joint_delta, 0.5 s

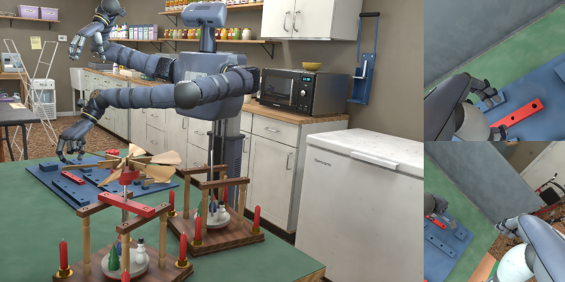R joints 114 56 -69 115 87 -102 57, 461 -229 412, 0 0 -100, 100 0 0, 96, tips 15 -12 123, 21 106 124, 4 106 125, -13 107 122, -28 104 102. L joints 83 4 -95 71 49 -71 76, 637 -61 85, -1 1 -100, -100 0 1, 35, tips 15 -22 125, 24 -72 125, 6 -72 125, -10 -40 66, -21 -40 59. Torso joints 700. Base. Camera 1236 1057 466, -74 -63 -24, -66 75 5

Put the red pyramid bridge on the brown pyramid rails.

R500501500500500501500500 L468479483461474544499501t500499500m500500500r500500500l500500500 B500500500
